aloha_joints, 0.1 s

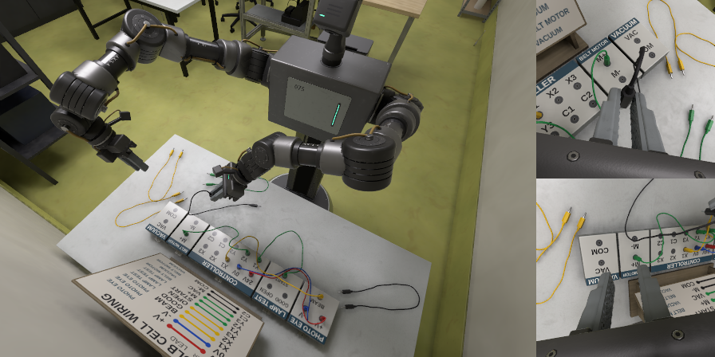R joints 126 33 -142 63 -75 63 -76, 579 -393 330, -11 38 -92, -12 91 39, 26. L joints 111 -5 -110 100 -39 -19 138, 524 -172 245, 43 -55 -72, -82 -57 -5, 13. Torso joints 739. Base. Camera 787 137 946, -49 -22 -84, -45 89 3
[1.940, -0.090, -1.927, 1.749, -0.672, -0.327, 2.415, 0.11, 2.206, 0.581, -2.477, 1.098, -1.302, 1.092, -1.320, 0.23, 0.739, 0.000, 0.000, 0.000]

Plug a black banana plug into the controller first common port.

[1.785, -0.012, -2.031, 1.767, -0.502, -0.554, 2.324, 0.00, 2.205, 0.580, -2.477, 1.097, -1.304, 1.093, -1.321, 0.23, 0.739, 0.000, 0.000, 0.000]
